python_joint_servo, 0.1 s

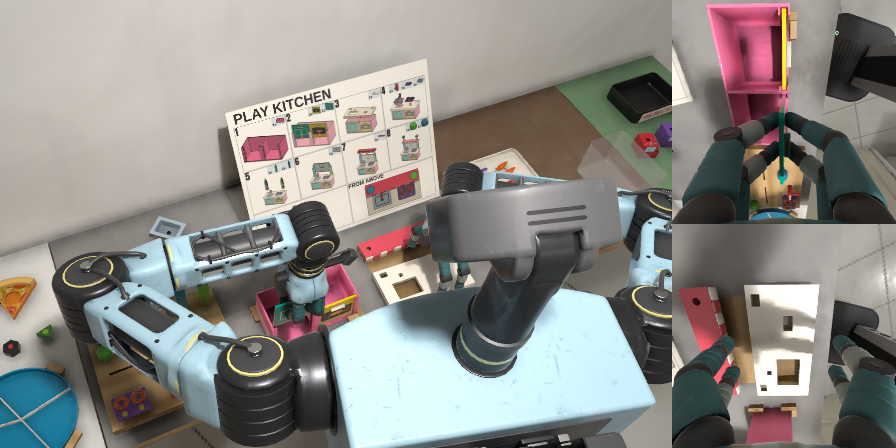R joints 68 43 -87 110 -110 84 55, 417 -131 71, 0 0 -100, -97 -23 0, 102, tips 19 -59 131, 19 59 131, -19 59 131, -19 -59 131. L joints 68 50 -86 131 70 -93 96, 338 145 112, 2 7 -100, -97 -26 -3, 0, tips 19 6 131, 19 -9 131, -19 -8 130, -19 6 130. Torso joints 705. Base. Camera -221 255 1109, 58 -16 -80, -18 -98 7
right.servo_j([1.185, 0.743, -1.519, 1.916, -1.914, 1.466, 0.956])
right.gripper.move(0.102)
right.move_thumb(0.019, -0.059, 0.131)
right.move_index(0.019, 0.059, 0.131)
right.move_middle(-0.019, 0.059, 0.131)
right.move_ring(-0.019, -0.059, 0.131)
left.servo_j([1.195, 0.865, -1.497, 2.284, 1.217, -1.630, 1.672])
left.gripper.move(0.000)
left.move_thumb(0.019, 0.006, 0.131)
left.move_index(0.019, -0.009, 0.131)
left.move_middle(-0.019, -0.008, 0.130)
left.move_ring(-0.019, 0.006, 0.130)
torso.move(0.705)
base.move(0.000, 0.000, 0.000)

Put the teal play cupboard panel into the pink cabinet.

right.move_index(0.019, 0.060, 0.131)
right.move_middle(-0.019, 0.060, 0.131)
right.move_ring(-0.019, -0.060, 0.131)
left.servo_j([1.182, 0.880, -1.499, 2.287, 1.201, -1.603, 1.663])
left.move_thumb(0.019, -0.006, 0.125)
left.move_index(0.019, 0.011, 0.121)
left.move_middle(-0.019, 0.010, 0.121)
left.move_ring(-0.019, -0.010, 0.121)
